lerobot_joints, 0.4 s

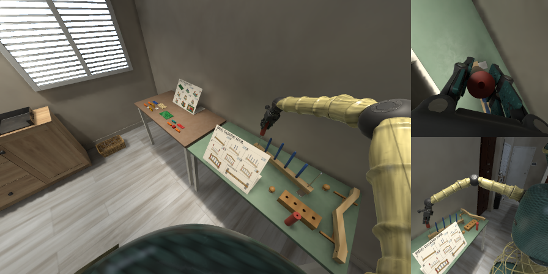R joints 103 14 45 59 -58 -45 -166, 1034 -107 258, 30 11 -95, 33 -94 0, 33. Torso joints 789. Base. Camera 123 29 883, 69 26 -68, 35 -94 0
{"j1.pos": 103.2, "j2.pos": 14.5, "j3.pos": 44.6, "j4.pos": 58.6, "j5.pos": -58.4, "j6.pos": -45.5, "j7.pos": -166.4, "grip.pos": 29, "t1.pos": 788.8, "forward.pos": 0.0, "left.pos": 0.0, "turn_left.pos": 0.0}

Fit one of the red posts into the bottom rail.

{"j1.pos": 96.2, "j2.pos": 13.0, "j3.pos": 44.4, "j4.pos": 54.4, "j5.pos": -60.3, "j6.pos": -41.6, "j7.pos": -166.7, "grip.pos": 0, "t1.pos": 789.4, "forward.pos": 0.0, "left.pos": 0.0, "turn_left.pos": 0.0}
